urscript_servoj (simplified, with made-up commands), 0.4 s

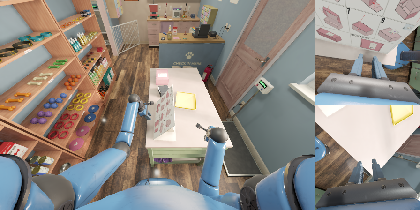R joints 18 -11 134 -4 -95 97, 415 -340 1060, 42 -21 -89, 79 -39 46, 28. L joints -7 26 82 23 -104 103, 581 67 1026, 0 -39 -92, -100 1 0, 28. Torso joints 816. Base. Head 0 50. Camera 107 -1 1738, 64 0 -77, 0 -100 0
right: servoj([0.3090, -0.1909, 2.3361, -0.0699, -1.6659, 1.6980])
right: rq_move(178)
left: servoj([-0.1215, 0.4507, 1.4335, 0.4087, -1.8146, 1.7958])
left: rq_move(178)
set_torso([0.816])
set_base([0.000, 0.000, 0.0000])
set_head([0.0018, 0.8716])

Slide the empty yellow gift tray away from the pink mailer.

right: servoj([0.3017, -0.1907, 2.3370, -0.0746, -1.6670, 1.7032])
left: servoj([-0.1181, 0.4515, 1.4305, 0.4101, -1.8143, 1.7923])
set_base([0.016, -0.093, 0.1408])
